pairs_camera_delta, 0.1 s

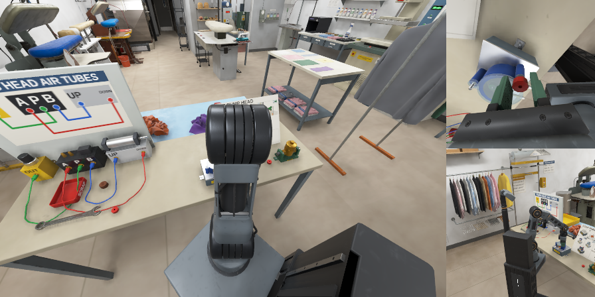R 21 52 712, 0 70 71, 83 40 -39, 34. Base. Head -48 45. Camera 665, 0 -70 -71

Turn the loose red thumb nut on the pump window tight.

position x=+0 y=+0 z=+0 rotation rx=+0.0 ry=+0.1 rz=+0.2 grip=-20 | base forward=+0 left=+0 turn_left=+0.0 | head pan=+0.1 tilt=+0.0
